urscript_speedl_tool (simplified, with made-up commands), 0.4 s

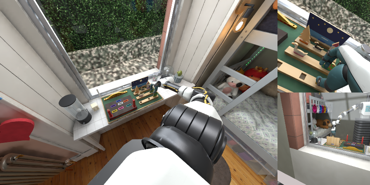R 140 692 621, -18 98 -9, -46 0 89, 28, tips 15 26 124, 24 69 125, 6 70 125, -10 40 65, -22 39 59. Base. Head -47 49. Camera 1549, 0 76 66, 100 0 0

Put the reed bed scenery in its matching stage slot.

speedl(in_tool([-0.075, -0.008, 0.004, 0.00, 0.01, 0.00]), a=5)
rq_move(194)
set_thumb([0.002, 0.003, -0.001])
set_index([0.000, -0.005, -0.001])
set_middle([0.000, -0.005, -0.002])
set_ring([-0.001, 0.001, -0.003])
set_little([0.001, 0.000, -0.003])
set_base([0.000, 0.000, 0.000])
set_head([0.00, 0.00])
